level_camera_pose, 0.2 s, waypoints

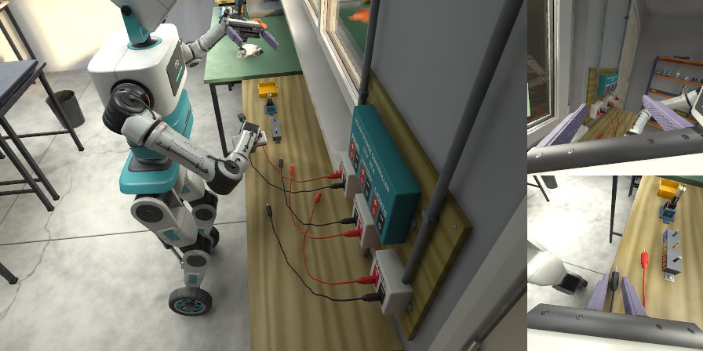R -136 929 1161, -13 79 59, 97 0 22, 30. L -55 492 1199, 39 7 -92, -87 -32 -39, 128. Base. Camera 948, -5 68 73, 100 7 0
R466732540487579559597500522030 L486623550539507408413468461128 B500500500

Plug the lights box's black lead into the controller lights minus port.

R466732540487579559597500522000
